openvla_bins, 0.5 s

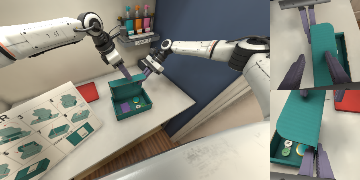R 24 -50 586, -59 70 40, -42 -69 59, 7. L -42 -85 490, 38 46 80, 42 69 -60, 50. Base. Head -17 49. Camera 550, 0 -66 -75

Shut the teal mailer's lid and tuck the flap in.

128 128 128 128 128 128 6 131 146 139 128 128 128 100 128 128 128 128 128
